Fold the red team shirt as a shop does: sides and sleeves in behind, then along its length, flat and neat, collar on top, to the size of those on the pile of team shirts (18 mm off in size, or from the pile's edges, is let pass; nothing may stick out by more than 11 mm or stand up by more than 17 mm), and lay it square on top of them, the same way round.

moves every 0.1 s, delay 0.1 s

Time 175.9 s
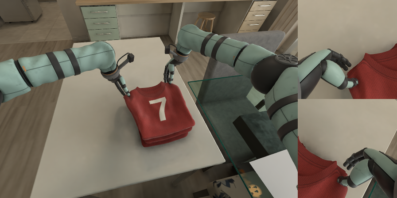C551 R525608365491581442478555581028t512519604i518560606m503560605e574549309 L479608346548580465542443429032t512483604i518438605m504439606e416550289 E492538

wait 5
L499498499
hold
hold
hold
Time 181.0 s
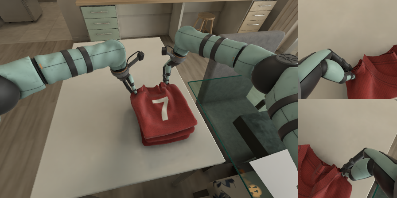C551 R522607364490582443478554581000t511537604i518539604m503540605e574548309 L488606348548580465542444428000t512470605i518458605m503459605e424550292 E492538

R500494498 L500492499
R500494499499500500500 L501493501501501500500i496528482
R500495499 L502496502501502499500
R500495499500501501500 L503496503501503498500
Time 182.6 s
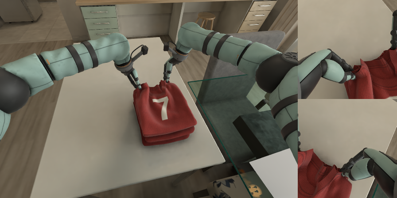C551 R522604364484580442480555581000t511537604i518539604m503540605e576547309 L492603352549580464536445425000t512471605i518461605m504462604e429550293 E492538

R499500499500501501500 L503500501500501498500
R499501498500501501500 L504500500501501498500
R499501498500502501500 L505501500501502498500
R499500498500502501500 L505501500
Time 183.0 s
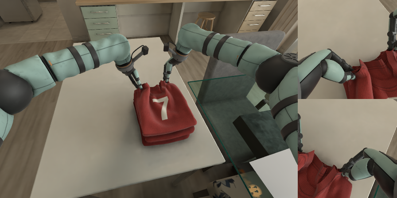C551 R522605364482580442481555582000t511537604i518539604m503540605e576547308 L493604352550579464533444424000t512471605i518461605m504462604e430551293 E492538

R499499499500501501500 L504500500501501499500
R500499499
hold
hold
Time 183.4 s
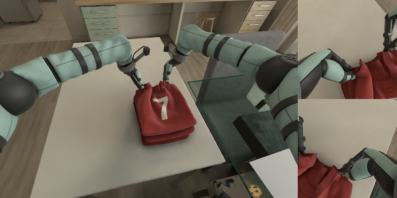C551 R522605364480579442481555582000t511537604i518539604m503540605e577548308 L495604353550578464531444423000t512471605i518461605m504462604e431552293 E492538

hold
Rt508537475i495474482 Lt507455473m501513492
Rt506527484i497483490m501492495 Lt505465482i498518489m501506495
Rt503506496i500500498m501505498 Lt502486494i499500498m500494499
Rt502489500i500514501m500513500 Lt500503499i500485501m500484501
Rt501486501i499516501m498514501 Lt500507499i500485500
Rt502484502i499515500m498513501 Lt501509500i500487500m502485502
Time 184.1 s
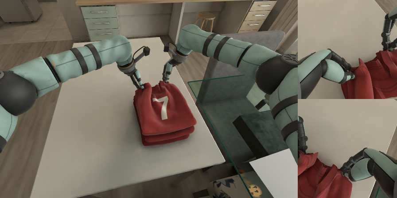C551 R522605364480579442481555582000t511537603i519543605m504545604e577548308 L495604353550579464531444423000t512469604i517455605m503456604e431552293 E492538

Ri498509500m499509501 Li500494499m501494500
Rt500498500i500502500m500502500 Lt500502500i500499500m500499500
Ri500498500m501498500 Li500502500
Lt500492499i500502500
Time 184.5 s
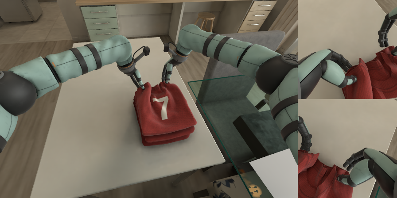C551 R522605364480579442481555582023t513522604i517557605m503558605e577548308 L495604353550578464531444423020t513477604i517444605m504444605e431552293 E492538

Ri500498500 Lt502483495i500508498m500504498
Rt500502500 Lt503475491i500513496m500507497
Rt501511497i500494498m500497499 L499498499t502483494i500510497
R499497501t502519494i500488496m500494498 L499497501t500494499i500504499m500502500
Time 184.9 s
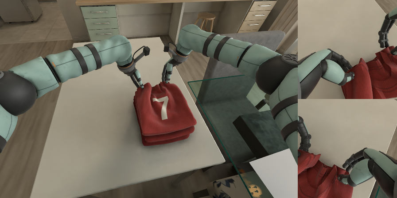C551 R522605364480579442481555582018t513524604i518555605m504555605e577548308 L495604353550578464531444423002t514464601i518450604m503448604e431552293 E492538

R499495503500500501500t502519493i499488496m500493498 L498495504t500498500i499502500
R499492505501499501500t501510497i500494498m500496499 L496493506t500501501i500501500m500500501
R499491505t500501500i500499500m500499500 L495491507500501500500t499502501i500501500
R500490504503499499500t499485505i501508503m500506502 L494490506501502501500t499503501
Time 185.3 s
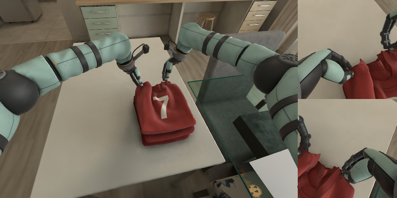C551 R522604366480579443480554582000t514539600i517546603m504548603e575548309 L494603355550578464531444423002t514464602i517449604m503449604e432551293 E492538

R502489502505499499500t499486504 L494490504502503503500i500499500
R503489501505499499500i500507502 L494490502503504504500t500502501
R504490500505499499500 L494491501503504503500t500502501
R503492499503499499500 L494493499502503502500t500508502i500498501m500497501
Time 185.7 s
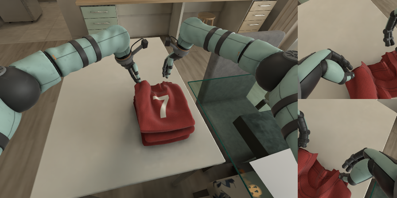C551 R523599368482583448480549585016t513525604i518554605m504554605e576545308 L491599358545582463529448420005t513467603i518448604m503449604e434549294 E492538

R502494499502499499500 L495495498501502502500t500508501i500497501m500496501
R501496499 L497497498501501501500
hold
hold
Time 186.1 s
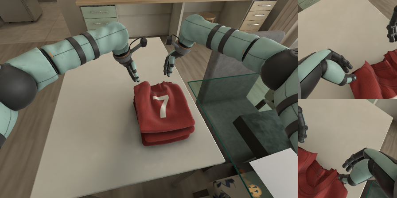C551 R524598368483585450479547586017t513524604i518555605m504554605e577544308 L490598358542583464528450418016t513475605i518446605m503446605e433548294 E492538

Lt500501500
R499498498
hold
hold
R498498498
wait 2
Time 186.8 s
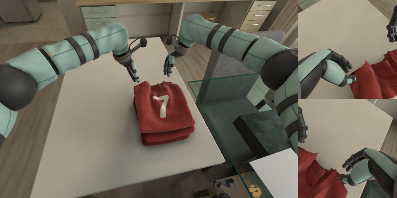C551 R523598368483585450479547586017t513524604i518555605m504554605e577544308 L490598358542583464528450418017t513476604i518446605m503446605e433548294 E492538

R500499498
hold
R501498499t500495500i500504500m500505500 L500498498t500503500i500497500m500497500
R502497499500501501500 L501498499500501501500
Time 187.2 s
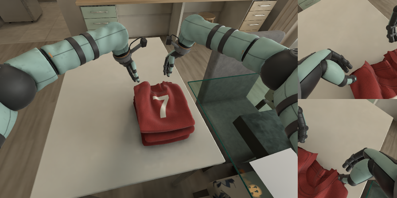C551 R523598368483585450479547586017t513524604i518555605m504554605e577544308 L490598358542583464528450418017t513476604i518445605m503446605e433548294 E492538

R504496498500502502500t500496500m500504500 L503498501500502502500i500498500
R506496499500502503500 L505498503500503502500
R508496499499502504500 L507499504499504502500
R508495499499502504500 L509499504499504503500
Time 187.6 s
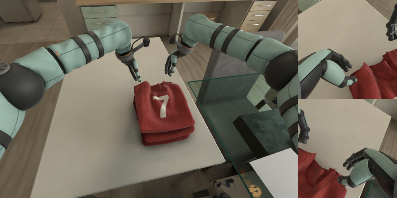C551 R526597369478583450480547586026t513520604i518558605m504559605e580545307 L492598360538584461526449418023t513478604i518443605m503443605e440548294 E492538

R508495500499502504500e503499498 L510500504500505504500
R508496499499502504500 L510501503500505505500
R507495499500502504500 L508500501500504504500
R505496499500502502500 L506500499500503503500
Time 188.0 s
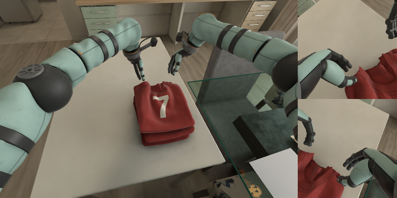C551 R529596369471581449479546586026t513520604i518558605m504559605e584544306 L496599362530585457523450417023t513479604i518443605m503443605e455548293 E492538

R502497499499501501500 L503500497500502502500e542500489
Le524501493
L498499495
hold
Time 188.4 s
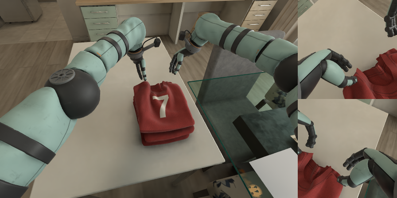C551 R530595369470581449480547586026t513520604i518558605m504559605e584544306 L497599363528585456522450416023t513479604i518443605m503443605e466547290 E492538

hold
Lt500494500i500505500m500505500
hold
Li500505500m500505500
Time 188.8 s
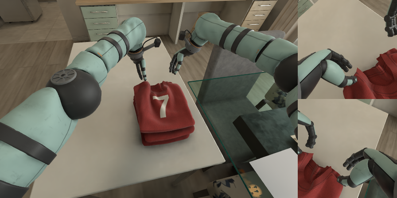C551 R530595369470581449480547586026t513520604i518558605m504559605e584544306 L497599362528586456523450416016t513475605i518446606m503446606e467547290 E492538

Lt500495500i500506500m500506500
Lt500496500i500506500m500506500
Lt500496500i500506500m500506500
Lt500495500i500506500m500506500
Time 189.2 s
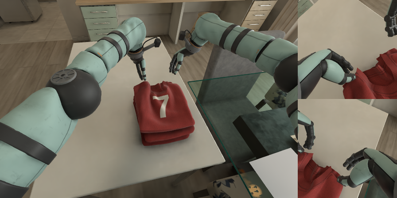C551 R530595369470581449480547586026t513520604i518558605m504559605e584544306 L497599362528586456523450416005t513470605i518453606m503452606e467547290 E492538

Lt500495500i500506500m500506500
Lt500495500
Lt500496499i500505499m500502499
Lt502483493i498513495m501507497
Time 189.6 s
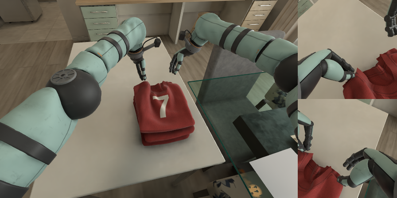C551 R530595369470581449480547586026t513520604i518558605m504559605e584544306 L497599363528586456523450416000t513466605i518458606m503458606e467547290 E492538

Lt502482493m501506497
Lt502486495i500510496m500504498
Lt502495498i503504499m499500499
Lt501498499i503501500m499499500
